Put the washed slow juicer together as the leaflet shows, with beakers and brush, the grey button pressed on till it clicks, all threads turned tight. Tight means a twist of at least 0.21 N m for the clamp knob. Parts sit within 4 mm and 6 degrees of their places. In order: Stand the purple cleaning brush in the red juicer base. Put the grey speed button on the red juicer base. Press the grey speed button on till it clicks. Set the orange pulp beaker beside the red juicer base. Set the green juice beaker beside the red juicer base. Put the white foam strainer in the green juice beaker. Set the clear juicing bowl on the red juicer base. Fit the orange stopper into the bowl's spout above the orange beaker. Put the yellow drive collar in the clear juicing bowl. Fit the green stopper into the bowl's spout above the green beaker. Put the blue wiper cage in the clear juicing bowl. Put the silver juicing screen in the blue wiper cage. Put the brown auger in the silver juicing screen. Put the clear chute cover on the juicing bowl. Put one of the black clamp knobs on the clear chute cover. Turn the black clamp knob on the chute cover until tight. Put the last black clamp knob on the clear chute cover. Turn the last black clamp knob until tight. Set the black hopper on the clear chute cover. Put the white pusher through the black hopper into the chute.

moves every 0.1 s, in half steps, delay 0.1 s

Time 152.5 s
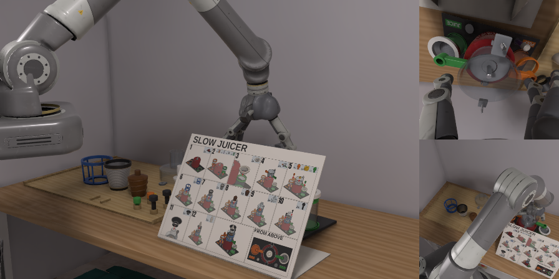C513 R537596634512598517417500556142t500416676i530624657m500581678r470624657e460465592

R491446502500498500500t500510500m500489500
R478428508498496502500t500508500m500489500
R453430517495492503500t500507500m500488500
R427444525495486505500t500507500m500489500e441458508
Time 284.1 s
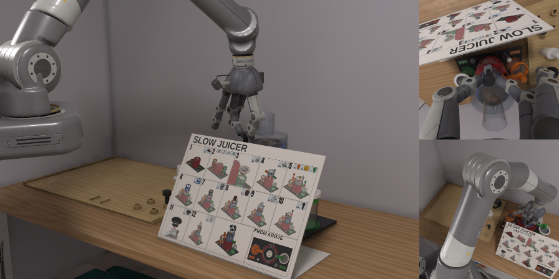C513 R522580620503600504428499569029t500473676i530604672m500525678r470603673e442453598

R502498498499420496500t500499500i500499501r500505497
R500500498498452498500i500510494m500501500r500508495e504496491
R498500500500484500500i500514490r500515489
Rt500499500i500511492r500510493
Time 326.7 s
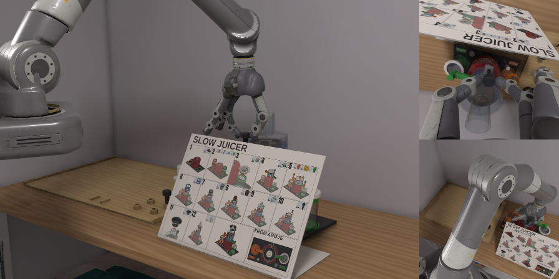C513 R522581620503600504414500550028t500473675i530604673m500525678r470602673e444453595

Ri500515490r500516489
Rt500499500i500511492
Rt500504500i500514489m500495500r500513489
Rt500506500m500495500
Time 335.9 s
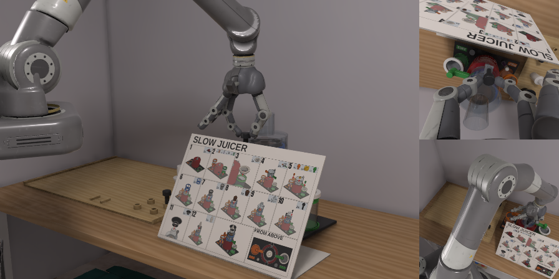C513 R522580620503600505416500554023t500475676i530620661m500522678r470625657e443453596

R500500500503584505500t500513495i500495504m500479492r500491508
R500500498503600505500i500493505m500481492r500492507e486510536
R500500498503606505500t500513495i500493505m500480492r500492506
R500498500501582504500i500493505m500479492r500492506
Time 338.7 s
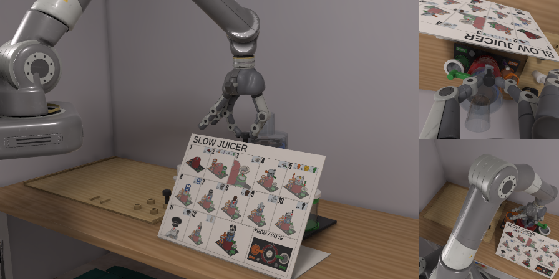C513 R522581620503600505418500557021t500476676i530621660m500521677r470620661e444453596

R500502500502522500500i500492506m500459477r500493505
R500500500500514500500i500494504m500459477r500495504
R500500500500514500500i500496503r500497502
R500500500500514500500i500499501r500499500
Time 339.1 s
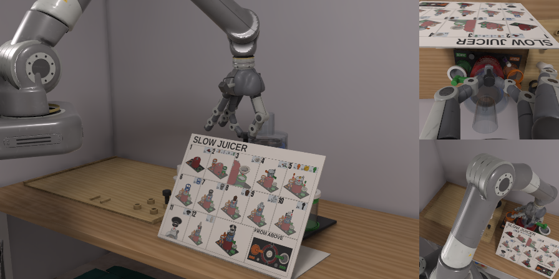C513 R522581620503600505430499571019t500478675i530607671m500520677r470609670e443453598

R498500500500512500500
R500500500500518502500
R500500500502530502500
R500500500502528502500
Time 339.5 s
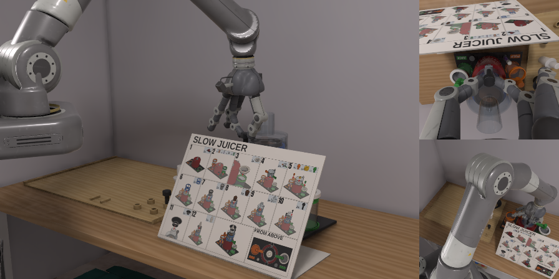C513 R522581620503600505439498579019t500478675i530608670m500520677r470603673e442454599

R498500500500514500500
hold
hold
R500500500500494500500t500522491m500467485r500504497
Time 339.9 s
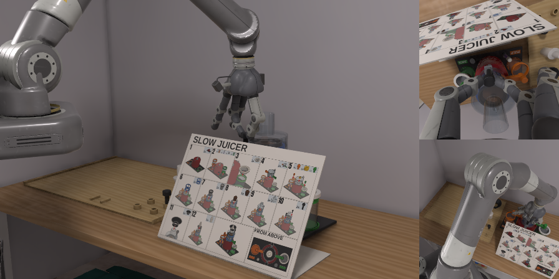C513 R522581620503600505447498585019t500478675i530608670m500520677r470603674e442454599

R500500500500486500500t500507497m500488496r500502499
R500500500500468498500t500499500m500501500r500501500
R500500500498452498500t500498500m500502500
R500500500498444498500t500497500m500503500
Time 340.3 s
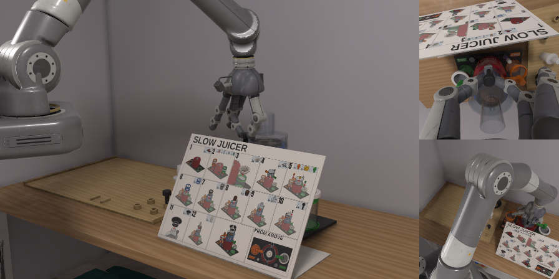C513 R522581619503600505429499570023t500476675i530608670m500523678r470602674e443453597

R500502502498448498500e504498491
R500500500498468498500t500498500i500503498m500502500r500504498
hold
Ri500504497r500505497
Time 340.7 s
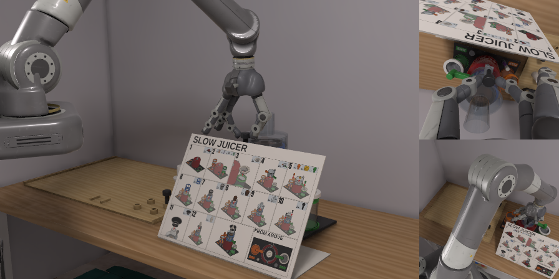C513 R522581620503600505413500550028t500473675i530610669m500525678r470605672e444453595

Rt500499500i500507494m500501500r500508494
Rt500503500i500514489m500496500r500519485
hold
R500500500m500496500
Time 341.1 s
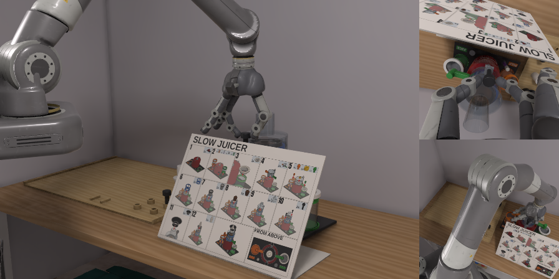C513 R522581620503600505414500550026t500474675i530616664m500524678r470613666e444453595

R500500500500504500500t500499500m500496500
R500500500500510500500t500509497i500502498m500485494r500504497
R500502500502522502500t500520492i500497502m500469485r500499500
R500500500502532502500t500529487i500493505m500458476r500495504
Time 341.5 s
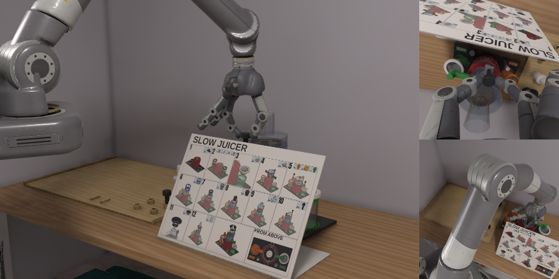C513 R522581620503600505417500555022t500475675i530622660m500520677r470621660e444453596

R500500500502538502500i500492506m500460478r500492506
R500500500502540502500i500495504m500459478r500492506
R500498500502540502500i500498502r500492506
R500498500500536502500r500492505
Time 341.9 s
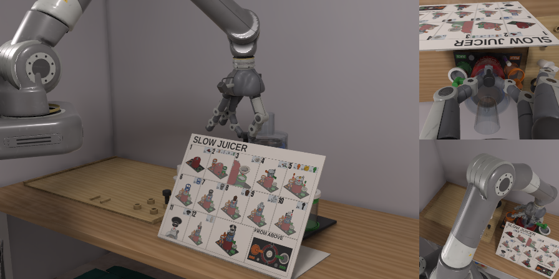C513 R522581620503600505436498577019t500477674i530609670m500520677r470613666e443454598

R500500500500522500500i500499500m500459477r500492505
Ri500499501r500493504
Ri500497502r500493504
Ri500495503r500494503
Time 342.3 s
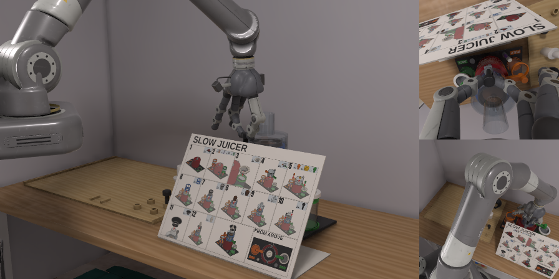C513 R522582620503600505447498585019t500477674i530609670m500520677r470604672e442454599

Rt500520492i500498501m500468485r500497502
R500498500500494500500t500507498i500501499m500488496r500502499
R500498500500486500500t500499500i500504498m500501500r500504498
R500500500500468500500t500498500m500502500e501500496
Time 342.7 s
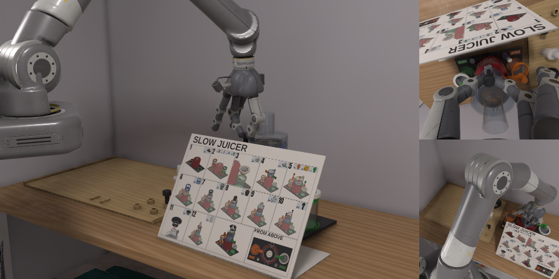C513 R522581620503600505444498583021t500476675i530606671m500521678r470601674e443454598

R500500500498452498500t500497500m500502500
R500500500498444498500
R500500500498448498500
R500500500498468498500
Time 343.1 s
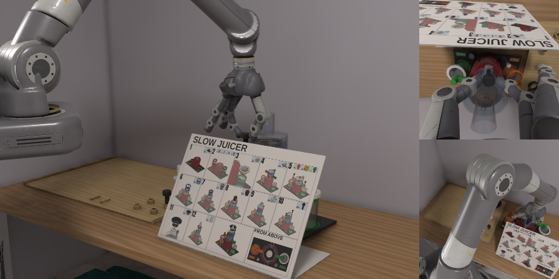C513 R522581620503600505416500554026t500473675i530609670m500523678r470604672e444453596

Rt500501500i500501499m500501500r500502499
hold
Ri500505497m500502500r500506496
Rt500502501i500516487m500496500r500520485
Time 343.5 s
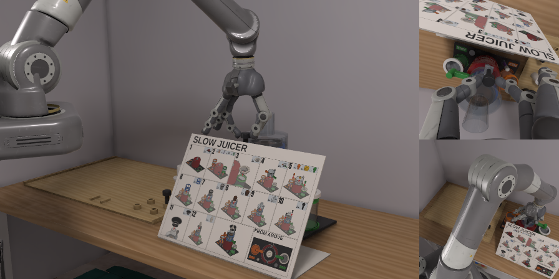C513 R522581620503600504413500550027t500474675i530609669m500524678r470605671e444453595

Rt500503501
R500500500500502500500t500503501
R500500500500504500500t500504499i500504497m500493498r500504497
R500500500502508500500t500515494i500496504m500477490r500498502
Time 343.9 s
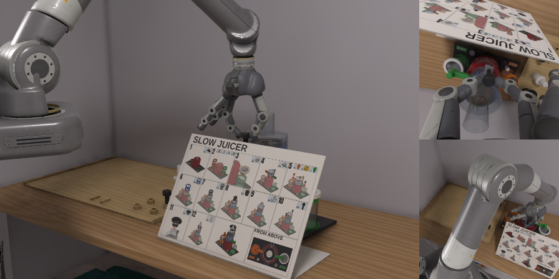C513 R522581620503600504414500551024t500475676i530624658m500522678r470624658e444453595

R500500500502522502500t500525488i500493506m500462480r500493506
R500500500502534502500t500528487i500493506m500459477r500493506
R500500500500538502500t500528487i500492506m500458477r500492506
R498498500500540502500i500492506r500492506
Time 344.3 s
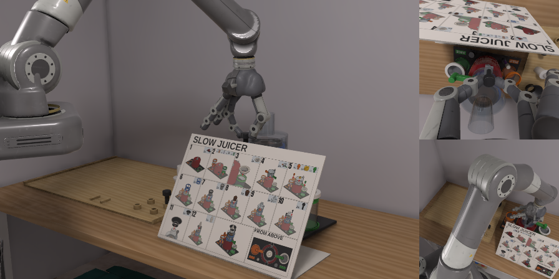C513 R522582620503600505427499569019t500477675i530617664m500520677r470617664e443454597

R498498500502540500500i500492506r500492506
R498498500502536500500i500492505r500492505e493502515
R500498500500522502500i500493504r500493505
R500498500500508500500
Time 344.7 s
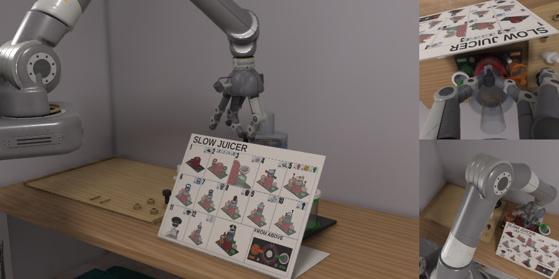C513 R522582620503600505445498584019t500477675i530608670m500520677r470608670e442454600

Ri500494503r500495503
R500500500500500500500i500494503r500501499
Ri500494503
Ri500494503r500499500
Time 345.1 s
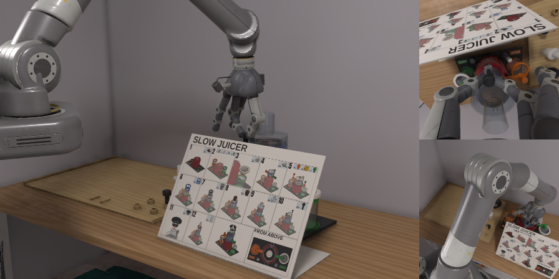C513 R522582620503600504446498584019t500477675i530601674m500520677r470605672e442454600

hold
Ri500496502r500495503
R500500500500502500500r500495502
R500500500500510500500
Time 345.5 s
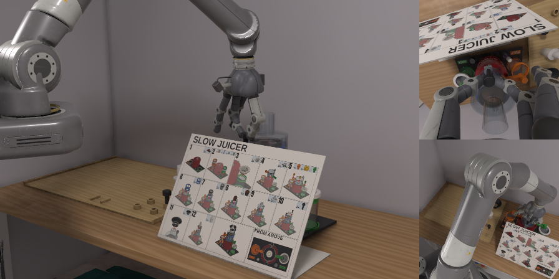C513 R522582620503600504446498584019t500477675i530595676m500520677r470602674e442454600

R500500500500520502500
R500500498502524502500r500496502
R500500498502522500500
R498500500500520500500
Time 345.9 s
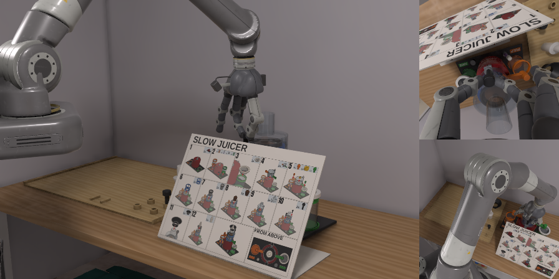C513 R522582620502600504458497591019t500478675i530595676m500520677r470598675e442455601

R500500500500516500500
R500500500500510500500
hold
hold
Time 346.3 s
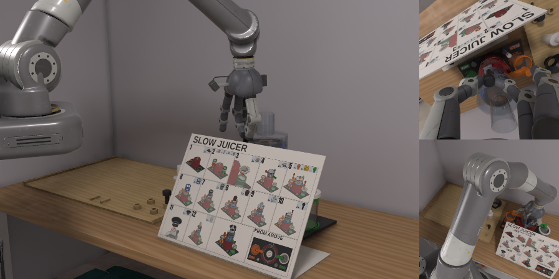C513 R522582620503600504466497594019t500477675i530595676m500520677r470595676e441455602

Rt500521491m500467484r500499500
Rt500507498m500488496
Rt500499500m500501500r500501500
Rt500498500m500502500r500501500
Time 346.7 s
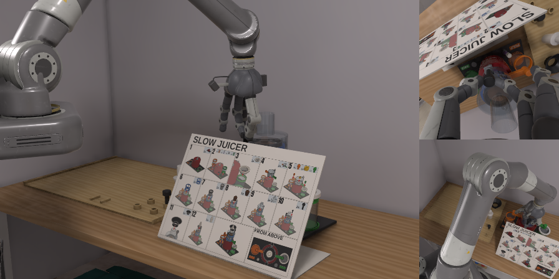C513 R522582620503600504466497594021t500477675i530595676m500521677r470594676e441455602

Rt500497500m500503500
hold
hold
hold
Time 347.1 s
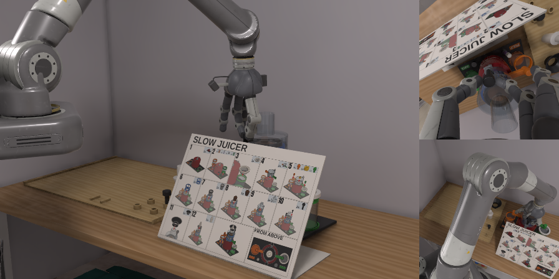C513 R522582620503600504467497594027t500474675i530595676m500524678r470596676e441455602

Rt500499500i500512493m500501500r500512494
Ri500517491m500502500r500516491
Rt500499500i500519489r500516490
Rt500498500i500516489r500512491
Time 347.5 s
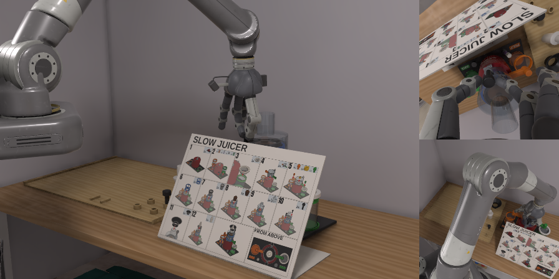C513 R522582620503600504467497594029t500473675i530611668m500526678r470610669e441455602

Ri500511492r500513490
R500496500t500495500i500509492m500505500r500511491
R500486500t500494500i500506495m500506500r500508494
R500474500
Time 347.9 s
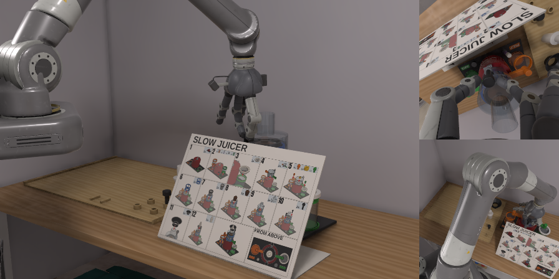C513 R522580620503600504467497594037t500469675i530622659m500529678r470623659e441454601

R498456502i500502498r500502498
R496444507
R490456527500498502500
R482480547500494502500i500501499e482500517
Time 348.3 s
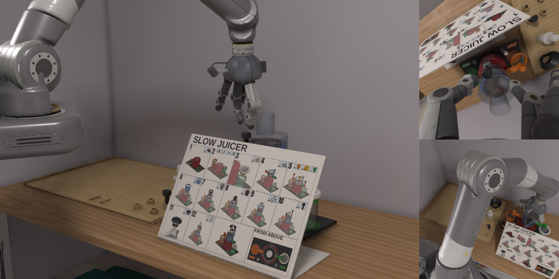C513 R521570622503600504466497594042t500466675i530624657m500532678r470621660e437451599

R468512573500488502500r500503497
R453538586498482502500r500503497
R441558585498476502500r500503497
R431568581498474500500r500503497
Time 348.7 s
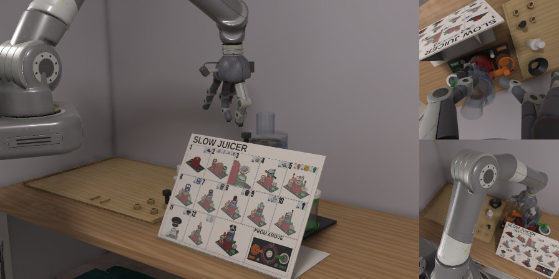C513 R512577639501600503454498589042t500466675i530624657m500532678r470619662e434454606

R421574571500474500500r500503497
R414576559500472500500r500503497e482516537
R407576543498472500500r500503497e478514536
R401576530498472500500e477512530
